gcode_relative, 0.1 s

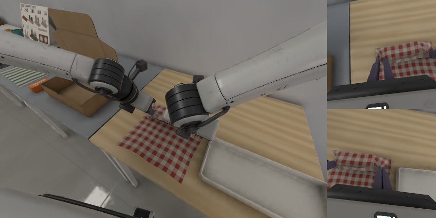R 416 -29 57, 45 -15 -88, -31 -95 1, 2. L 472 149 55, 46 -14 -88, -30 -95 -1, 14. Base. Camera 148 17 434, 67 14 -73, 21 -98 0

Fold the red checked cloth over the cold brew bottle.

T1 G91 G1 X0.0 Y0.0 Z0.0 A0.0 B0.0 C0.0 S25.6
T2 G91 G1 X0.0 Y0.0 Z0.0 A0.0 B0.0 C0.0 S25.6
